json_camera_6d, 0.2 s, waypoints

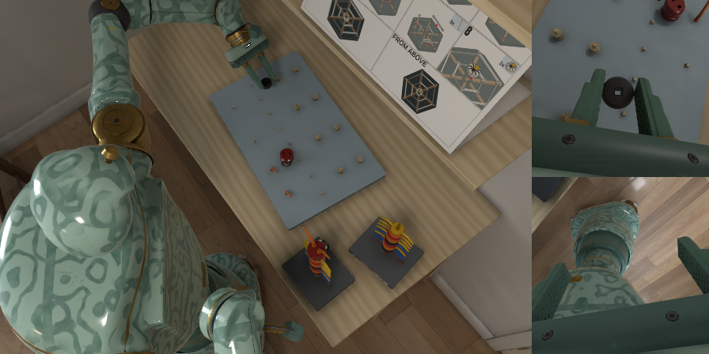R -24 283 860, 11 39 92, 10 91 -40, 110. L 0 -265 1286, 51 77 37, -79 59 -14, 31. Base. Camera 1187, -11 -38 -92
{"right": {"position": [-0.024, 0.283, 0.860], "rotation": [0.989, -0.136, -0.062, 0.101, 0.912, -0.397], "gripper": 0.110}, "left": {"position": [0.000, -0.265, 1.286], "rotation": [0.331, 0.223, -0.917, -0.792, 0.594, -0.141], "gripper": 0.031}, "base": [0.000, 0.000, 0.000]}

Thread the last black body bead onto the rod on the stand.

{"right": {"position": [-0.024, 0.283, 0.860], "rotation": [0.989, -0.136, -0.063, 0.101, 0.913, -0.396], "gripper": 0.110}, "left": {"position": [0.026, -0.226, 1.241], "rotation": [0.338, 0.199, -0.920, -0.779, 0.607, -0.155], "gripper": 0.021}, "base": [0.000, 0.000, 0.000]}
